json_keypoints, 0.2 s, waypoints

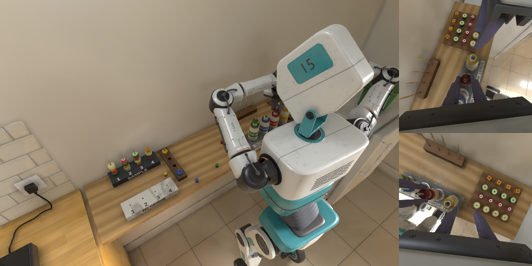R 420 -318 143, 14 5 -99, 37 -93 1, 52. L 404 -179 135, 20 -32 -93, -85 -53 0, 28. Base. Camera -282 566 921, 65 -28 -71, -43 -90 -4
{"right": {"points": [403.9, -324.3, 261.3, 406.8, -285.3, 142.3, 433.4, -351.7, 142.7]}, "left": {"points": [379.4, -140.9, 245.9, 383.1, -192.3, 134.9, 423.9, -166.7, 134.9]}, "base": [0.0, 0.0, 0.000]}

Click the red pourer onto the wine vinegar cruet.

{"right": {"points": [405.0, -324.7, 261.5, 407.8, -285.7, 142.5, 434.5, -352.0, 142.9]}, "left": {"points": [380.0, -141.7, 250.3, 395.1, -184.9, 138.9, 412.1, -174.3, 138.9]}, "base": [-0.1, 0.0, 0.000]}
